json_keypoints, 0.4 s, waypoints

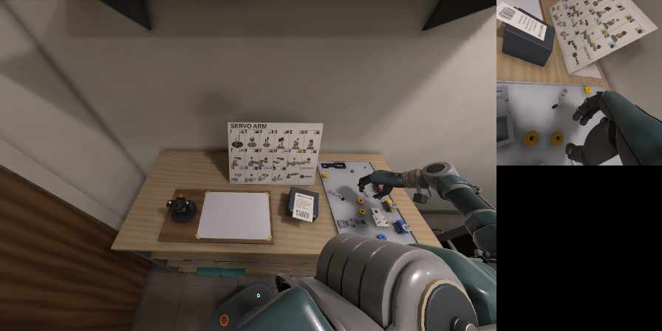R 187 -667 90, 0 -1 -100, 95 30 0, 37, tips 15 21 125, 24 73 126, 6 73 125, -10 40 66, -21 39 60. Base. Head -29 50. Camera 117 -44 703, 56 -31 -77, -49 -87 0
{"arm": {"points": [186.8, -665.2, 210.5, 160.1, -675.4, 90.5, 214.0, -658.1, 90.4], "thumb": [14.6, 20.9, 124.7], "index": [23.8, 72.5, 125.8], "middle": [6.4, 72.5, 125.0], "ring": [-9.6, 40.0, 65.7], "little": [-21.4, 38.6, 59.6]}, "base": [0.0, 0.0, 0.000], "head": [-0.507, 0.871]}

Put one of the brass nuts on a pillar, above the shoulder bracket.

{"arm": {"points": [185.9, -665.5, 143.0, 158.9, -674.3, 23.0, 212.6, -656.7, 23.0], "thumb": [14.7, 20.9, 124.8], "index": [24.0, 72.0, 125.3], "middle": [6.3, 72.3, 124.9], "little": [-21.2, 38.6, 59.7]}, "base": [-0.1, 0.0, 0.000], "head": [-0.506, 0.872]}
